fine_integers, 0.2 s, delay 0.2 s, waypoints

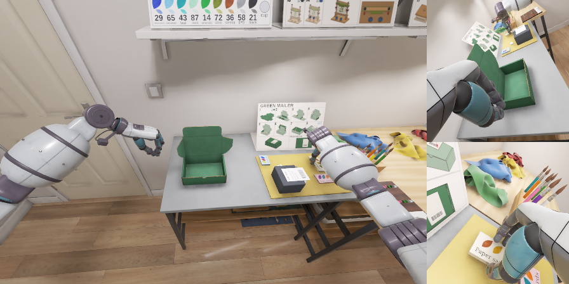R 689 -663 835, 1 -2 -100, 5 -100 2, 46, tips 22 22 153, 30 87 154, 5 90 155. L 651 219 1019, 3 -8 -100, -32 94 -9, 0, tips 21 -50 153, 30 -64 155, 6 -63 154. Base. Camera 147 -6 1525, 74 -6 -67, -8 -100 0
68863,-66322,83477,31191,719,162,4619,2157,2152,15291,2989,8663,15392,543,8959,15456,65099,21927,101939,-5136,30833,-1366,0,2050,-4997,15270,2997,-6445,15471,561,-6330,15409,0,0,0

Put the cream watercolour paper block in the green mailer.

68853,-66320,83818,31141,709,128,3112,2254,3669,15107,2989,7750,15201,641,8153,15270,65140,21877,101962,-5135,30832,-1360,9,2153,-5276,15247,2957,-6155,15398,564,-6322,15403,1,0,3
